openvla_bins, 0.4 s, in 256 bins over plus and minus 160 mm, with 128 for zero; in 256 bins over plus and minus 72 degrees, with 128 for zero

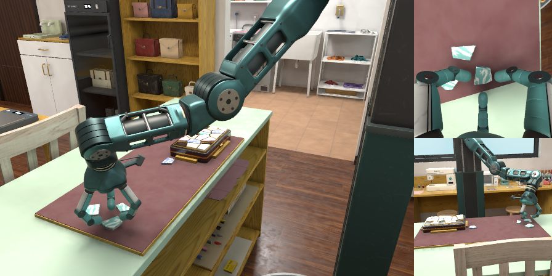R -226 187 757, 0 92 40, 25 38 -89, 46, tips 0 -32 137, 27 16 137, -27 16 137. Base. Camera 506, 0 -92 -40

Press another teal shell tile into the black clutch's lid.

128 141 134 128 128 128 70 128 130 128 125 126 128 130 127 128 128 128 128
